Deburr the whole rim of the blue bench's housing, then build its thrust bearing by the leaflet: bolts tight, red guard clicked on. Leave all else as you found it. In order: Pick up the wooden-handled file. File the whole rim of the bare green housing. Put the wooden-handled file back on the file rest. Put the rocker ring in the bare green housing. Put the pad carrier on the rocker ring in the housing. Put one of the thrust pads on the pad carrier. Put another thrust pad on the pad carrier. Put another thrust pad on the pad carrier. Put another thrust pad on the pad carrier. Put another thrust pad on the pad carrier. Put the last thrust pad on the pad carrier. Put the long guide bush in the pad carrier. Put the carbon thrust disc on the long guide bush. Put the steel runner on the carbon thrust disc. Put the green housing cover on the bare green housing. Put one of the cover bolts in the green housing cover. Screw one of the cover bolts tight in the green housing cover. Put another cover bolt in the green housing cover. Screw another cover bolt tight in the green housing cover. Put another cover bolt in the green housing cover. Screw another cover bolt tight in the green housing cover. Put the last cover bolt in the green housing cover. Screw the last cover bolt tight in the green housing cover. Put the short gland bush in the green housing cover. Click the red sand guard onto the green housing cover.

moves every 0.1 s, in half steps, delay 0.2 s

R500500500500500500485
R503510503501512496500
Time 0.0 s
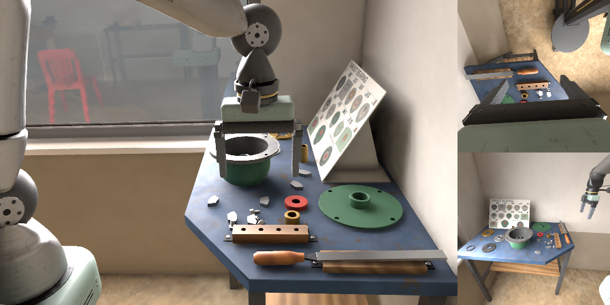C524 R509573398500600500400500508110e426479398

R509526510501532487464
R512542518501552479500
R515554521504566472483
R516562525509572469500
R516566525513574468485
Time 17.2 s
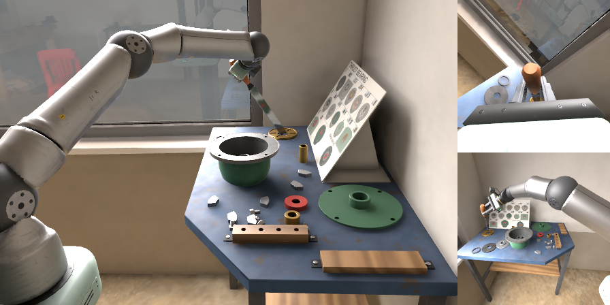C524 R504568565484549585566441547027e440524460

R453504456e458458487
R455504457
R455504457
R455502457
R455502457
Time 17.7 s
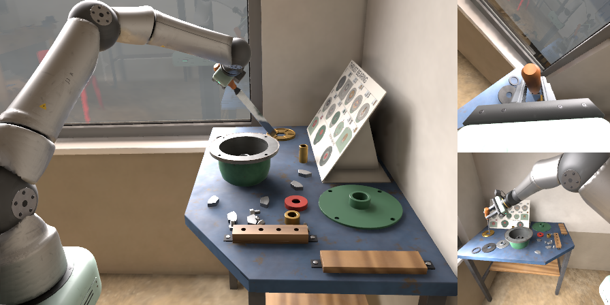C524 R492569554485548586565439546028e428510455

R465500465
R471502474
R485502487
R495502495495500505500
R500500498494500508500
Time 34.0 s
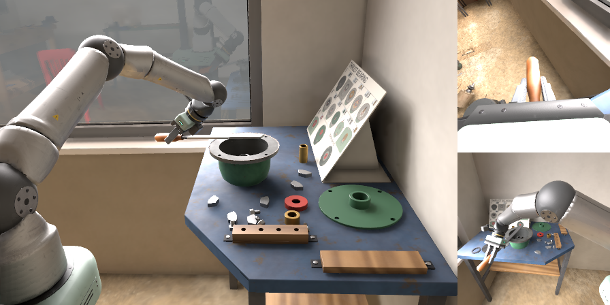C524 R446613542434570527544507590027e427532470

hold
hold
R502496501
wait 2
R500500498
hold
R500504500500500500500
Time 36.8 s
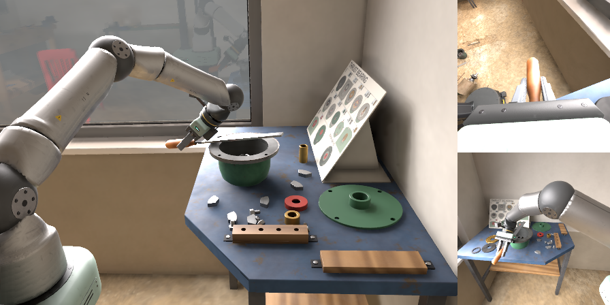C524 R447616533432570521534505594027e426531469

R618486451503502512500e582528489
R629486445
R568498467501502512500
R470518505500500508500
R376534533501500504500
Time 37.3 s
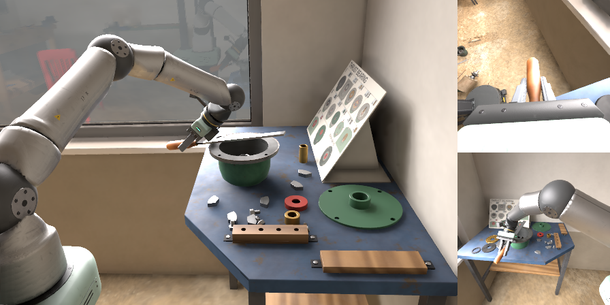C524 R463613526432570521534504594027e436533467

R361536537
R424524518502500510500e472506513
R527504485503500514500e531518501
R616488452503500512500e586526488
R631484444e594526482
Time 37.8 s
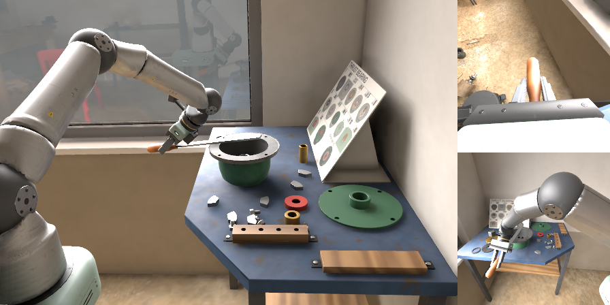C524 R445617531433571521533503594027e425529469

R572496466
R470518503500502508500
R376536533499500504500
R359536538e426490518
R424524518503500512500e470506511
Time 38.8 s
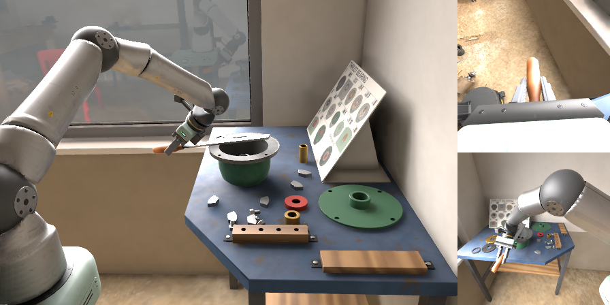C524 R457614524433571523533501594027e433528466

R377534535501500504500
R361536537501500506500e429490515
R426522518503500512500
R484510502504500516500
hold
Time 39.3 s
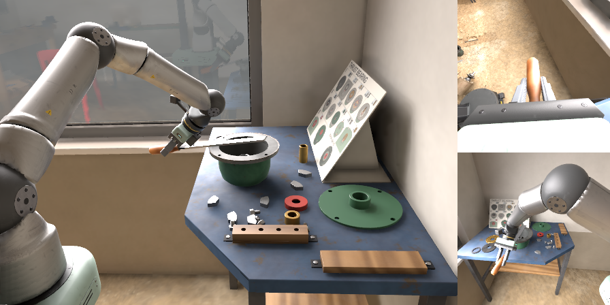C524 R440617528433571523533500595027e421525467

hold
R577494467503500512500
R642480442e602528486
R614484452
R519506485500500510500
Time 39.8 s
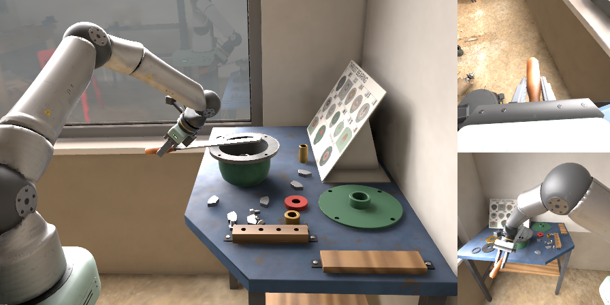C524 R451615524434571523532499595027e430526465

R417526522499500504500
R355534540500500502500e419482515
R388528529502498508500e447496512
R474512504503500512500
R579492467
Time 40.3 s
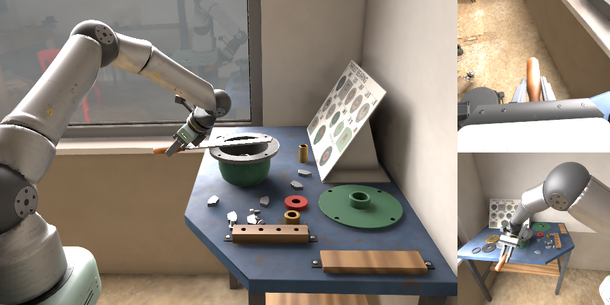C524 R440617525433570524532498595027e421524466

R638482443503500512500
R608488454e578528490
R523506486500500510500
R419524523499500504500
R355534540501500504500
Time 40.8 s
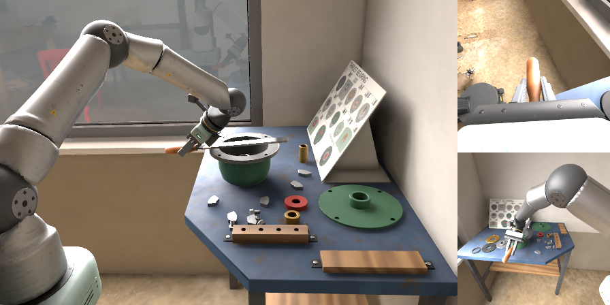C524 R460613517432569525532497595027e432525464

R386528529502498508500
R472512505503498512500e502512508
R581492468e560524500
R638482443503500512500e598530489
R610488453e582526489
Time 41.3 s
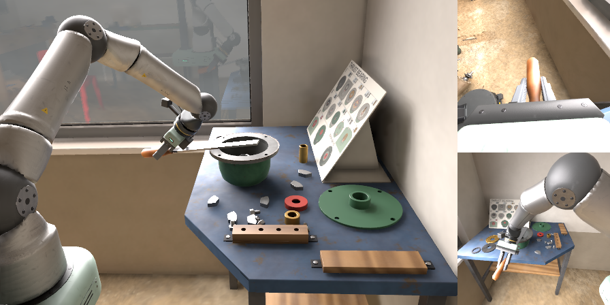C524 R442616522433570525531496595027e424523465

R525504486502500510500
R419524523501500506500
R357532540503500503500
R388526529502498508500e449496512
R472512505503498512500
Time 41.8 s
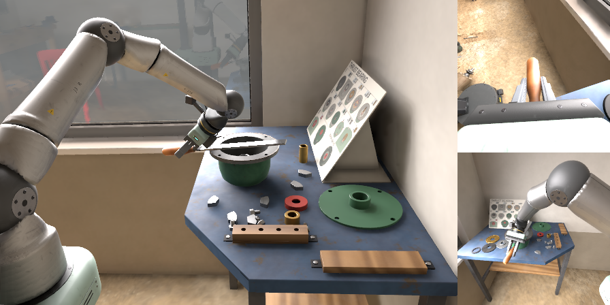C524 R449615518433569527532495595027e424521464

R579494469
R641484444e601532491
R611488455
R525504484500500510500
R421522521501500504500
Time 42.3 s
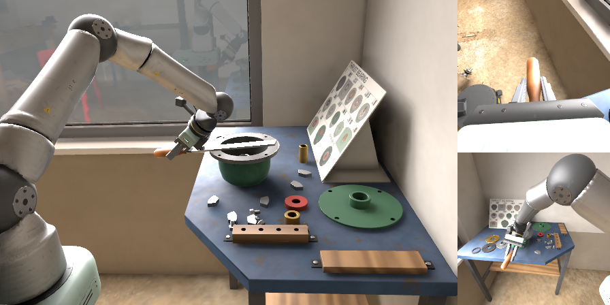C524 R459613514433569527531493595027e433523462

R357530540e423484512
R390524530502498508500
R472510505503498512500
R581492468
R641484446505500511500
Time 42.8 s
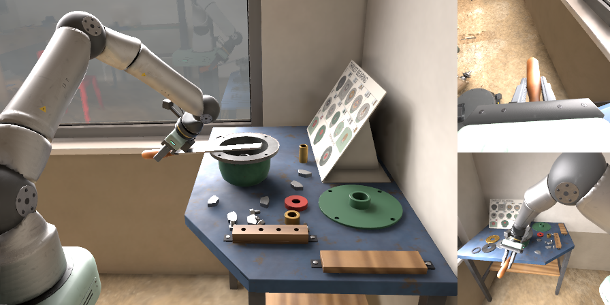C524 R440616519433569527531493595027e421519464

R611490455e583530493
R527504483
R419522523501498506500
R358530542
R388524531502498508500e451498512
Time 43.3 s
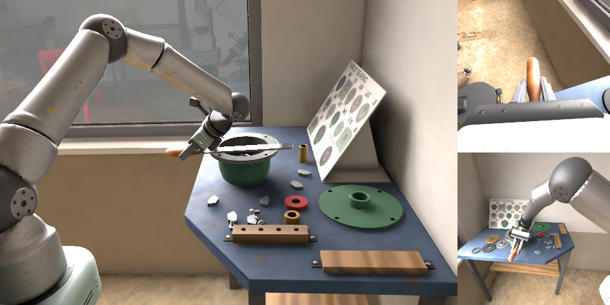C524 R458613511432568529531491594027e429520462

R474510504503498514500
R579494469503500514500
R643484445503500512500
R613490455e583534495
R527504485
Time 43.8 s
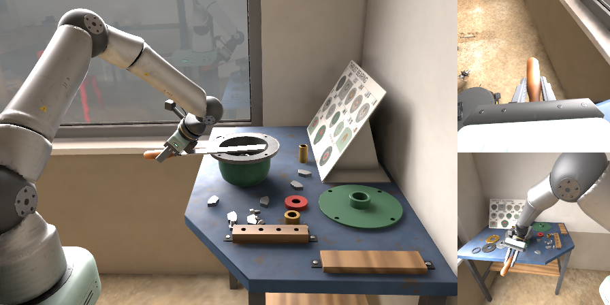C524 R451614512433568529530490595027e431520461

R419520523501498506500
R358528542503498503500
R388522531502498508500e451496512
R474510504503498514500
R581494470
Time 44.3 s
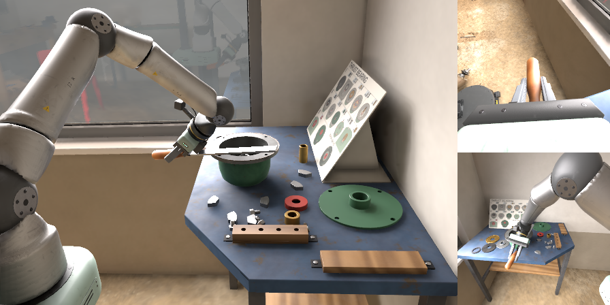C524 R442615514432567530530489595027e422517462

R643486445505500511500
R611492455503500512500e583536495
R527504485
R422518525502498508500
R358524542503498505500
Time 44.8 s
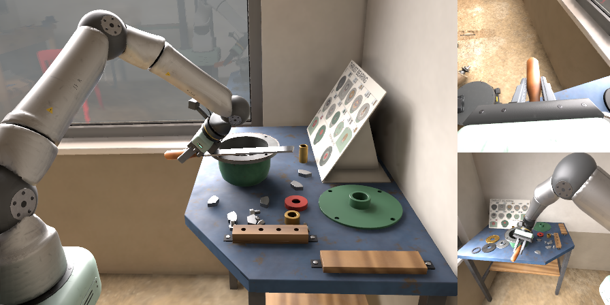C524 R462612506431566531531488594027e435520460

R388520531504498507500e453494511
R472510505503498512500
R581496470503498512500
R645488445505498511500e605542494
R615494454
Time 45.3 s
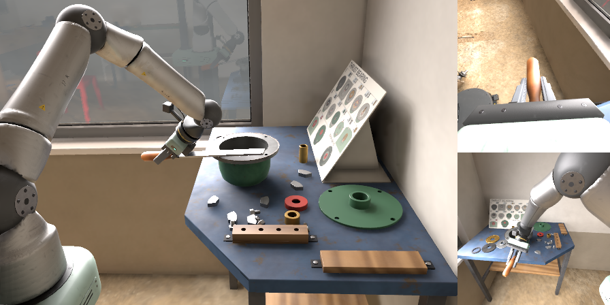C524 R445615511432566531530487594027e427517461

R525506486
R420520525501498506500
R360526543503498503500
R392520532504498507500e453494511
R477508506505498513500
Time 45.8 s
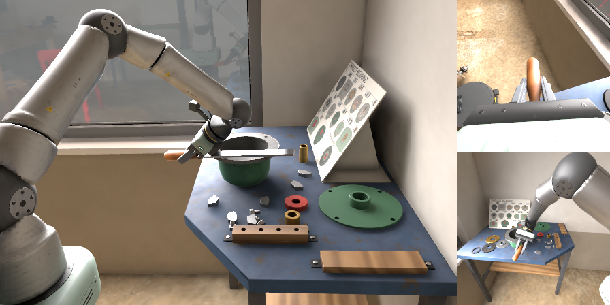C524 R452614508432565532530485594027e427516460

R581496470505498511500
R645490445506496509500e605544492
R617494456
R528504487
R422518525504498507500
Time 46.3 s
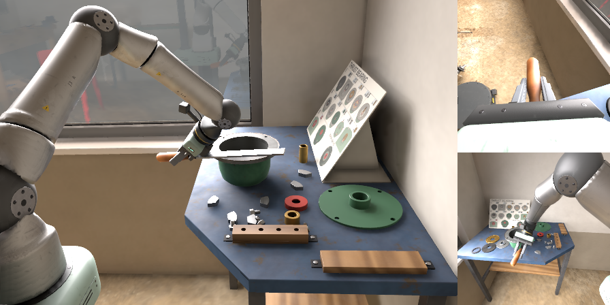C524 R463612503433566534529482594027e436519458

R360524543505498503500e427476511
R390520532504498507500
R475510506503498512500
R581496470505496513500
R646488447507496511500e609548493
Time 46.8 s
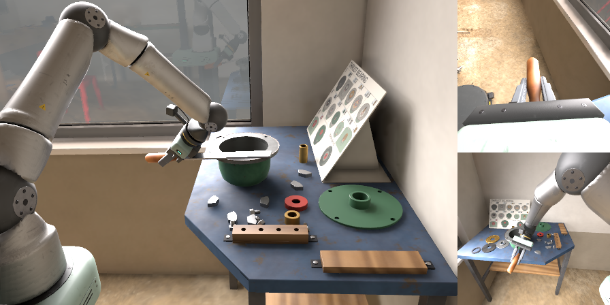C524 R445615508433565535529480593027e426515459

R615494458
R528504489
R422516525502498508500
R360520543503498505500e429478513
R389516533504496509500
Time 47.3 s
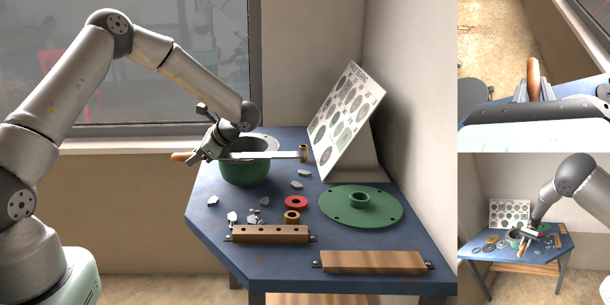C524 R464612501432564537529477593027e435517457

R458510512503496514500
hold
hold
hold
R584496472
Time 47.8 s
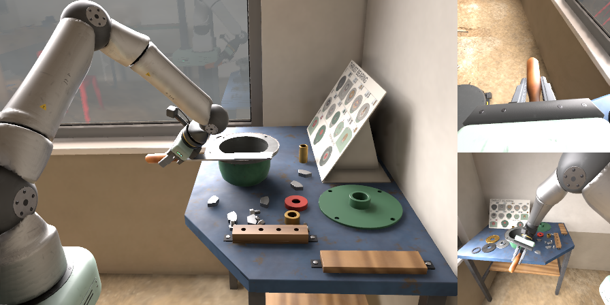C524 R446614506432564537528477593027e427514459

R656488447505498513500e615554491
R623494454
R522506491
R420514527502498508500
R361516545
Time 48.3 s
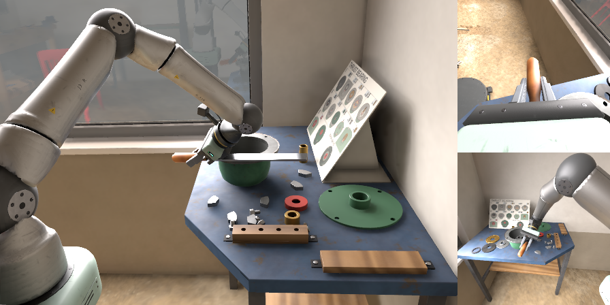C524 R469611498431562538529475592027e440519457

R391512534504496509500e456492513
R473506508505496513500
R584498472505496513500
R649492450505496513500e613558492
R615498458
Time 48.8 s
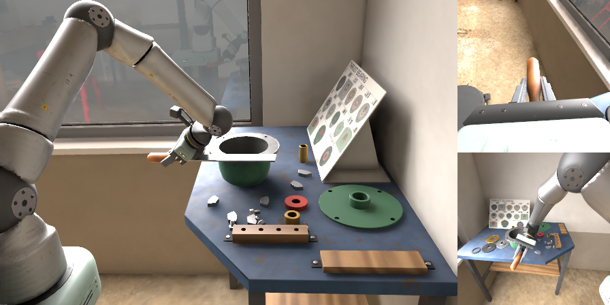C524 R451613504431561539529474592027e434516457

R528506487
R420510527506498507500
R357512548505498505500e427470513
R389510536504496509500e452490513
R471506509505494513500
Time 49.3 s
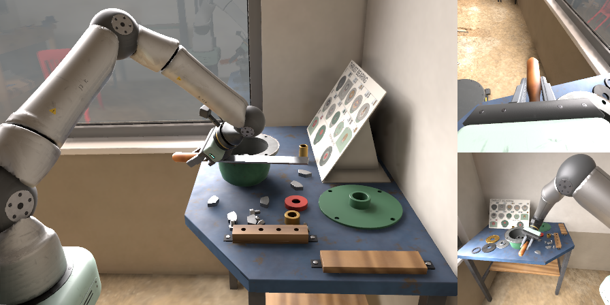C524 R459611501430559541530472591027e434515457

R578500475507494513500
R641496454507496513500
R610500462e589554493
R526506490505496513500
R415508532506496507500
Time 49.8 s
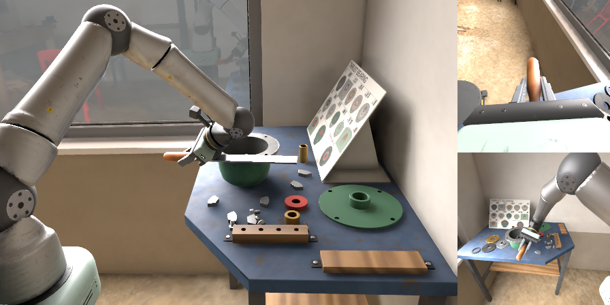C524 R470610497430557542529469591027e444520455

R354506551506498507500e425466514
R384504538505496511500
R469504509505494513500
R579500477508494515500
R642498456510494514500e613568492
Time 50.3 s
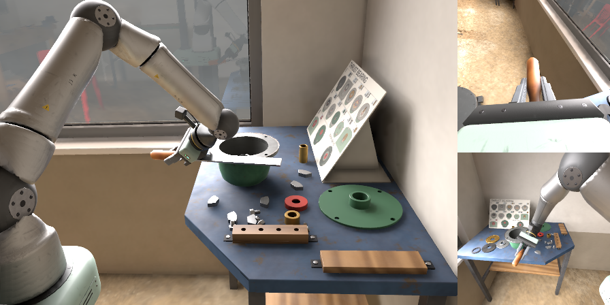C524 R450611504429556544530467590027e433514456

R609502464
R522506491
R417504530504496509500
R354500551506498507500
R384498540506496509500e449482512
